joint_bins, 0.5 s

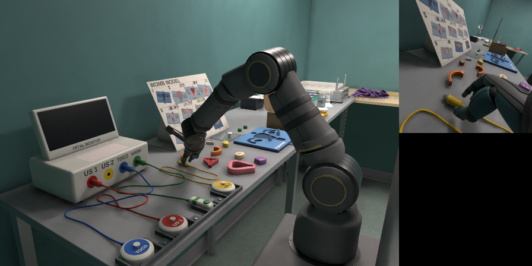R joints -1 28 -14 106 -65 30 147, 548 -191 24, 50 -3 -87, -6 -100 0, 14, tips 13 21 104, 13 59 105, 5 37 62. Torso joints 520. Base. Camera -9 642 431, 50 -82 -29, -85 -52 0

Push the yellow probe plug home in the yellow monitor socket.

127 133 128 125 127 127 131 35 128 130 129 128 125 128 128 128 128 128 128 128 128
